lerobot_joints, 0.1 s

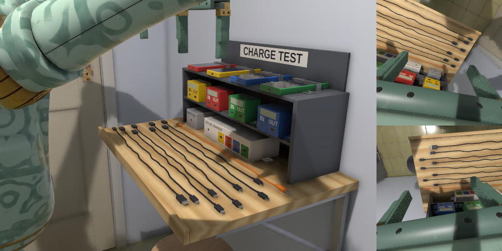R joints 135 49 -95 109 -107 128 -163, 420 -222 310, 0 0 -100, 0 100 0, 110. L joints 138 31 -99 95 164 -120 105, 456 132 327, 0 0 -100, 0 100 0, 110. Torso joints 276. Base. Camera 2 -759 372, 56 77 -30, 81 -59 -1
{"right_j1.pos": 134.9, "right_j2.pos": 48.8, "right_j3.pos": -94.6, "right_j4.pos": 109.4, "right_j5.pos": -106.8, "right_j6.pos": 128.5, "right_j7.pos": -163.1, "right_grip.pos": 100, "left_j1.pos": 137.6, "left_j2.pos": 30.8, "left_j3.pos": -99.4, "left_j4.pos": 95.3, "left_j5.pos": 163.9, "left_j6.pos": -120.3, "left_j7.pos": 105.1, "left_grip.pos": 100, "t1.pos": 275.8, "forward.pos": 0.0, "left.pos": 0.0, "turn_left.pos": 0.0}

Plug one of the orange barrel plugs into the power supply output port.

{"right_j1.pos": 134.9, "right_j2.pos": 49.0, "right_j3.pos": -94.7, "right_j4.pos": 109.5, "right_j5.pos": -106.9, "right_j6.pos": 128.5, "right_j7.pos": -163.3, "right_grip.pos": 100, "left_j1.pos": 137.6, "left_j2.pos": 30.5, "left_j3.pos": -99.4, "left_j4.pos": 95.2, "left_j5.pos": 163.9, "left_j6.pos": -120.3, "left_j7.pos": 105.2, "left_grip.pos": 100, "t1.pos": 275.8, "forward.pos": 14.1, "left.pos": 48.8, "turn_left.pos": -4.2}
